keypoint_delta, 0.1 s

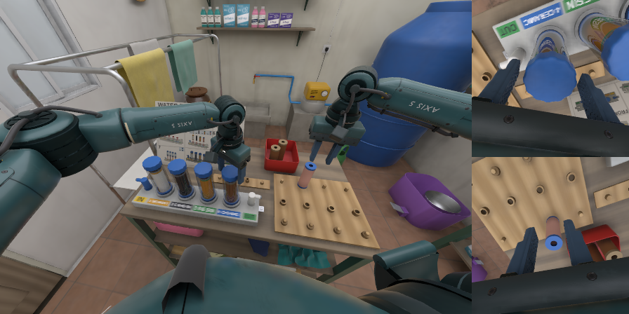R 252 315 344, -1 100 -1, -96 -1 28, 34. L -16 374 338, 0 100 -1, -74 0 67, 74. Base. Head -13 42. Camera 559, 0 67 74, 100 0 0

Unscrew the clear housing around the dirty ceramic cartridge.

L500503500500500500500500500
